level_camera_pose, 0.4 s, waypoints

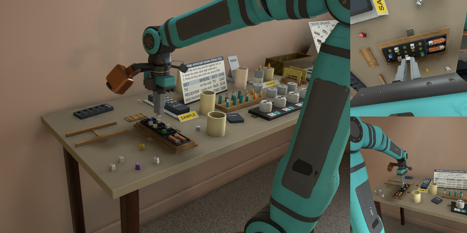R -42 383 947, 0 100 -1, 62 -1 -78, 10. Camera 470, 1 39 92, 100 -3 0
R490596487500600499562499422010

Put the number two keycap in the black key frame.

R486604494500600500562499421008
